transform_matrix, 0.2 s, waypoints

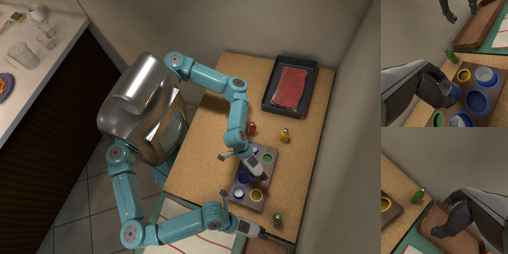R 648 -269 972, 5 0 -100, 100 7 5, 64, tips 15 7 124, 21 86 125, 4 86 125. L 586 -54 911, 3 -1 -100, -94 35 -3, 42, tips 15 -16 124, 21 -72 125, 4 -73 126. Base. Camera 667 -333 1984, -36 31 -88, 88 43 -21
right matrix: -0.073 0.996 0.052 0.648 0.997 0.073 0.002 -0.269 -0.002 0.052 -0.999 0.972; gripper: 0.064; thumb: 0.015 0.007 0.124; index: 0.021 0.086 0.125; middle: 0.004 0.086 0.125
left matrix: -0.351 -0.936 0.027 0.586 -0.936 0.350 -0.014 -0.054 0.003 -0.030 -1.000 0.911; gripper: 0.042; thumb: 0.015 -0.016 0.124; index: 0.021 -0.072 0.125; middle: 0.004 -0.073 0.126
base: 0.000 0.000 0.000

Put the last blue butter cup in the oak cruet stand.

right middle: 0.004 0.087 0.125
left matrix: -0.388 -0.922 0.019 0.559 -0.922 0.387 -0.010 -0.065 0.002 -0.021 -1.000 0.904; gripper: 0.027; thumb: 0.015 -0.030 0.122; index: 0.020 -0.064 0.124; middle: 0.004 -0.067 0.124
